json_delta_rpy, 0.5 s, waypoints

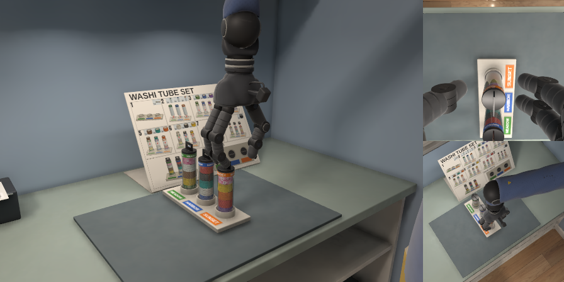R 717 -99 183, 0 0 -100, -9 100 0, 63, tips 0 -45 176, 15 40 178, -15 40 178. Base. Camera 80 304 442, 84 -45 -29, -47 -88 1

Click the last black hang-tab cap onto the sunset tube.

{"arm": {"position": {"x": -81.1, "y": -17.7, "z": 44.5}, "rotation": {"roll": -0.1, "pitch": 0.2, "yaw": 0.0}, "grip": 0.40, "thumb": {"thumb_x": 0.0, "thumb_y": 2.4, "thumb_z": 0.4}, "index": {"index_x": 0.0, "index_y": 0.8, "index_z": -0.1}, "middle": {"middle_x": 0.0, "middle_y": 1.1, "middle_z": -0.1}}}
